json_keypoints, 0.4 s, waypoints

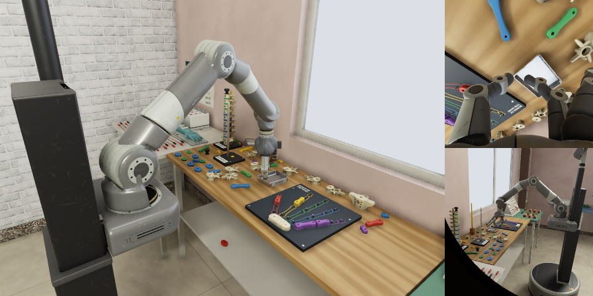R 691 138 72, 7 -1 -100, 76 65 5, 21, tips 0 -23 176, 30 125 157, 0 21 178, -30 123 159. Base. Camera -127 -684 644, 53 76 -37, 82 -58 0
{"arm": {"points": [682.9, 138.2, 192.1, 675.3, 124.4, 71.4, 706.4, 150.8, 73.3], "thumb": [0.0, -23.0, 176.1], "index": [30.3, 125.1, 156.7], "middle": [0.0, 21.2, 178.0], "ring": [-30.3, 122.7, 158.8]}, "base": [0.0, 0.0, 0.000]}

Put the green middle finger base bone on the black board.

{"arm": {"points": [680.5, 246.9, 188.8, 667.8, 244.2, 67.7, 708.4, 249.0, 70.3], "thumb": [0.0, -23.5, 176.5], "index": [30.3, 124.0, 157.3], "middle": [0.0, 21.5, 177.9], "ring": [-30.3, 125.7, 155.8]}}
